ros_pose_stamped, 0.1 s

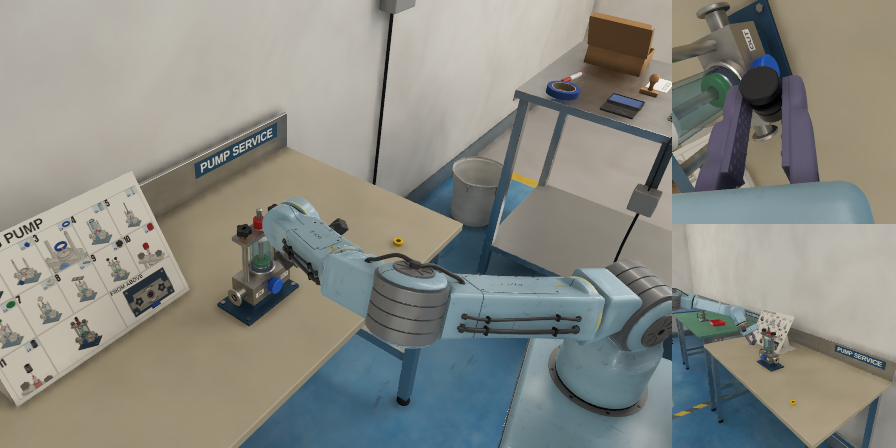R 648 -3 957, 14 -49 -86, -88 33 -34, 21. Base. Camera 220 840 1752, 32 -74 -59, -90 -42 5
pose: {position: {x: 0.6484, y: -0.0025, z: 0.9566}, orientation: {x: 0.518, y: -0.813, z: 0.255, w: 0.077}}
gripper: {position: 0.0206}
base: {forward: 0.0000, left: 0.0000, turn_left: 0.000}

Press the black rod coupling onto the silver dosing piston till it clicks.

pose: {position: {x: 0.6643, y: -0.0101, z: 0.9839}, orientation: {x: 0.567, y: -0.747, z: 0.323, w: 0.124}}
gripper: {position: 0.0115}
